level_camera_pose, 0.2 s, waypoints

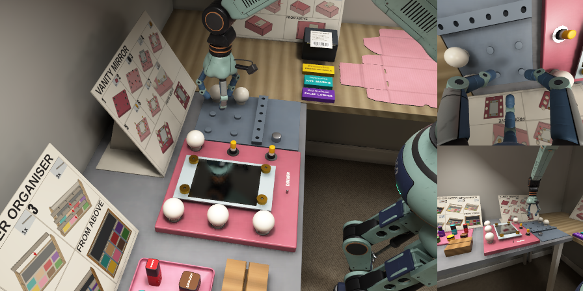R 6 729 976, 0 100 1, -75 0 -66, 56, tips 0 -36 146, 31 19 147, -31 18 146. Base. Camera 841, 0 68 73, 100 -1 0
R502682494500600501425500434056t500500500i500500500m500500500 B500500500

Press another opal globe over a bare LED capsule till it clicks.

R508684505500600501420501440056
